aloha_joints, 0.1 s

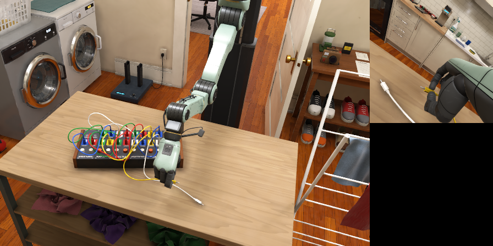R joints 5 48 65 4 -72 -4, 869 -27 82, 6 2 -100, 100 0 6, 0, tips 22 43 128, 26 66 131, 8 54 75, -13 52 67. Torso joints 600. Base. Camera 1662 220 993, -77 -20 -60, -30 95 6
[0.080, 0.830, 1.132, 0.075, -1.261, -0.072, 0.00, 0.022, 0.043, 0.128, 0.026, 0.066, 0.131, 0.008, 0.054, 0.075, -0.013, 0.052, 0.067, 0.600, 0.000, 0.000, 0.000]

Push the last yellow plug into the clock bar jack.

[0.129, 0.896, 1.091, 0.212, -1.401, -0.326, 0.00, 0.024, 0.058, 0.120, 0.028, 0.050, 0.121, 0.008, 0.054, 0.075, -0.013, 0.052, 0.067, 0.600, 0.000, 0.000, 0.000]
